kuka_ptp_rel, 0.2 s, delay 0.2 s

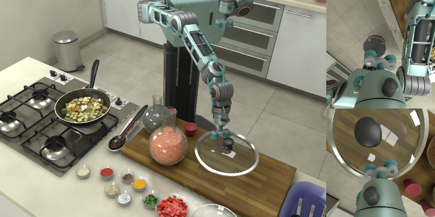R joints 108 -15 0 45 0 -47 14, 769 -93 108, 29 -1 -96, 0 -100 1, 0. L joints 158 -11 42 76 38 -78 5, 489 -20 433, 0 0 -100, 0 -100 0, 40. Torso joints 743. Camera 1607 -517 999, -75 17 -64, 21 98 1

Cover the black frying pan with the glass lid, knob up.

R: PTP_REL {A1 3.06, A2 -0.14, A3 0.71, A4 -1.89, A5 0.25, A6 -5.33, A7 3.93}
L: PTP_REL {A1 -0.08, A2 -0.09, A3 -0.06, A4 -0.13, A5 -0.03, A6 -0.05, A7 -0.01}
